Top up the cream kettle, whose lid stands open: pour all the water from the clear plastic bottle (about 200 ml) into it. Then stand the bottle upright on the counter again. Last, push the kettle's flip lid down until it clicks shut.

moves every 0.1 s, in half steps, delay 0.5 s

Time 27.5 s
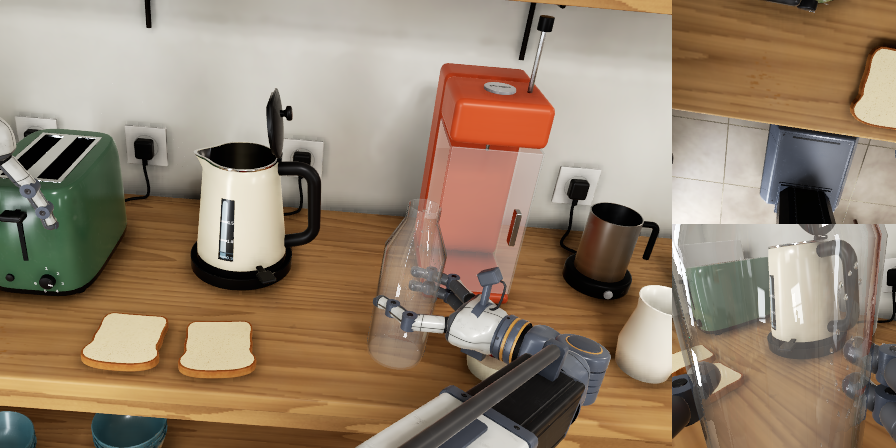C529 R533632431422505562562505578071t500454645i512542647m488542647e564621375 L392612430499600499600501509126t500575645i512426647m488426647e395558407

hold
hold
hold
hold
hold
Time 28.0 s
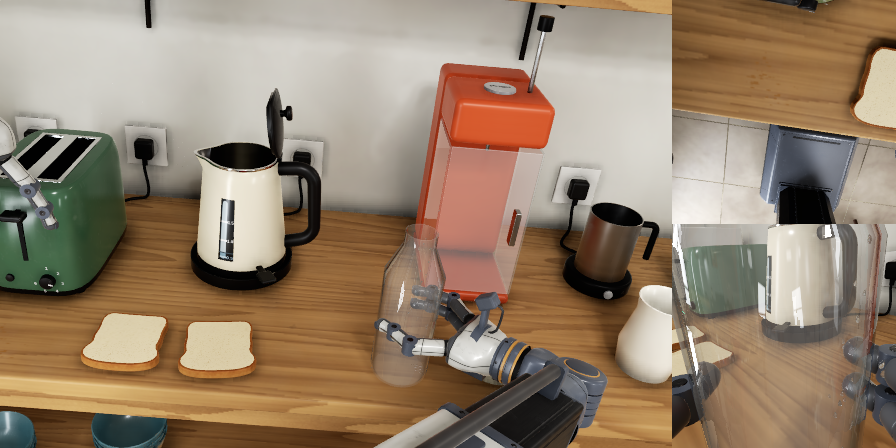C529 R534640431422505562562500578071t500454645i512542647m488542647e565628375 L392612430499600499600501509126t500575645i512426647m488426647e395558407

R500498500
hold
hold
hold
Rt500535492i500469493m500468493
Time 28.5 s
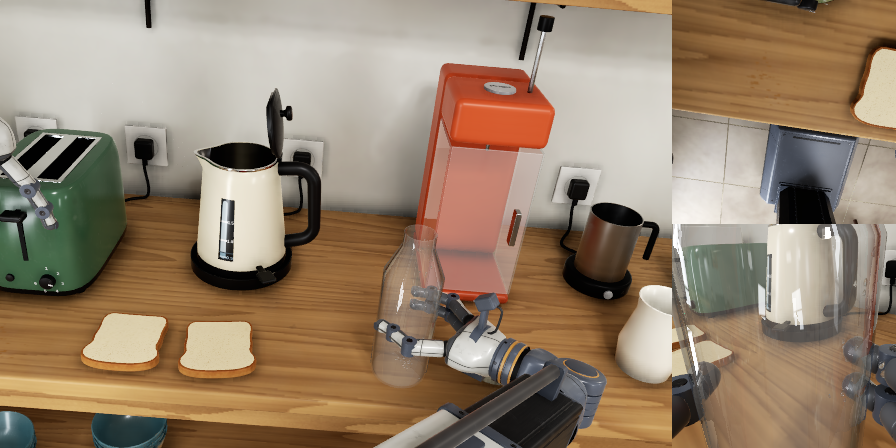C529 R533640431422505562562500578071t500454645i512542647m488542647e565628375 L392612430499600499600501509126t500575645i512426647m488426647e395558407

Rt500518498i500484498m500484498
Rt500499500i500500501m500500501
Rt500499500i500502500m500502500
Rt500498500i500503500m500503500
Rt500498500i500503500m500503500
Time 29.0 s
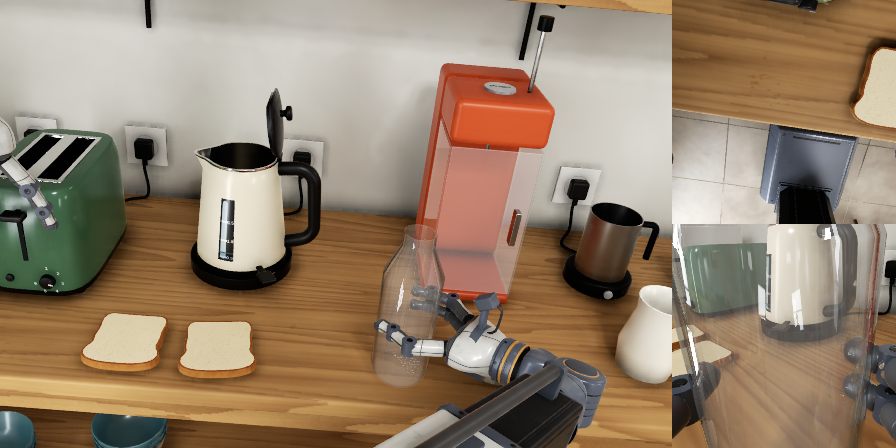C529 R533640431422505562562500578071t500454645i512542647m488542647e565628375 L392612430499600499600501509126t500575645i512426647m488426647e395558407

Rt500493500i500509500m500509500
Rt500486501i500516500m500515500
Rt500489500
Rt500494500i500508499
hold
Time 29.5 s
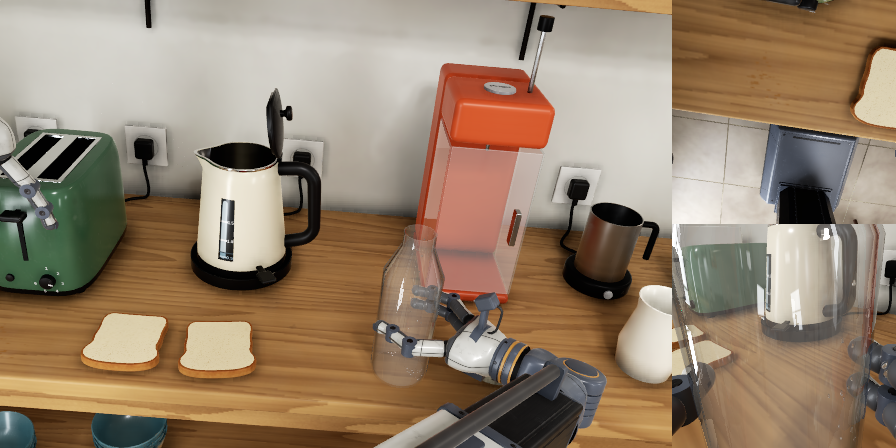C529 R534640431422505562562500578077t500451645i512545647m488545647e565628375 L392612430499600499600501509126t500575645i512426647m488426647e395558407

hold
hold
hold
hold
hold
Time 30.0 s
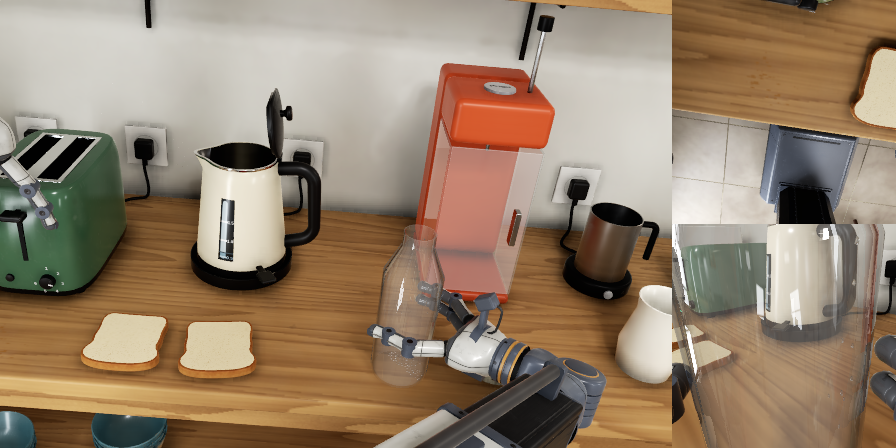C529 R534640431422505562562500578105t500438645i512560647m488560647e565628375 L392612430499600499600501509126t500575645i512426647m488426647e395558407

R498478498
R498456498
R498426498
R498406498500500498500
R494392501495500495500
